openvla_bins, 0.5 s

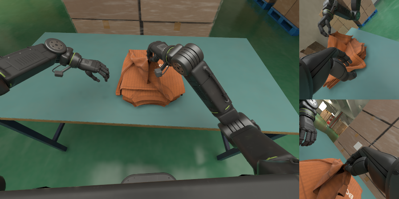R 5 -169 534, -27 15 95, -45 -89 1, 0, tips 13 38 102, 17 47 105, 4 46 105, -11 40 102, -23 43 92. L -225 -94 611, 24 51 83, -97 10 22, 28, tips 13 -19 105, 18 -59 105, 3 -59 105, -11 -61 102, -23 -62 92. Base. Head -3 55. Camera 550, 0 -57 -82

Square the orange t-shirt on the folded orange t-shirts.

128 128 128 128 128 128 0 128 128 128 128 128 128 128 128 128 128 128 128 128 128 128 155 142 159 148 147 132 89 128 128 128 128 128 128 128 128 128 128 128 128 128 128 128 128 128 128 128 128
